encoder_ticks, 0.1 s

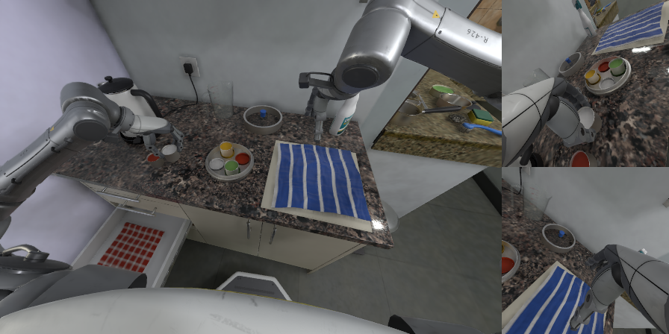R joints 82 56 -51 117 -113 97 -107, 550 -111 1087, 0 0 -100, 100 0 0, 104, tips 9 -10 133, 25 112 135, 7 113 135, -11 113 131. L joints 12 69 1 136 80 -76 7, 493 338 974, 0 0 -100, -73 68 0, 42, tips 14 -21 134, 25 -78 135, 6 -82 135, -11 -75 132. Torso joints 686. Base. Camera 130 12 1379, 63 8 -77, 13 -99 0
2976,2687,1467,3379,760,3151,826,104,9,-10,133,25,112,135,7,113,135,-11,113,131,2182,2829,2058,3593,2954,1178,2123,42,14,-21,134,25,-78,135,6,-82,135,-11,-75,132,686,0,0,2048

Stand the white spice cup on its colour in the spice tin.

2977,2687,1467,3378,761,3150,825,104,9,-10,133,25,112,135,7,113,135,-11,113,131,2292,2796,1969,3562,2885,1145,2219,28,15,-42,129,24,-65,132,6,-73,133,-11,-74,132,685,0,0,2048
